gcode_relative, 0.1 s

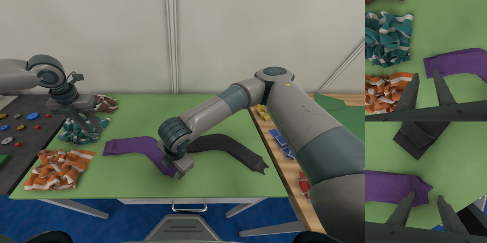R 351 33 833, 5 5 -100, -72 -69 -7, 56. L 481 370 928, 0 0 -100, 11 -99 0, 34. Base. Head 0 48. Camera 134 2 1370, 67 0 -75, 0 -100 0

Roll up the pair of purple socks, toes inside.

T1 G91 G1 X2.0 Y1.0 Z-1.7
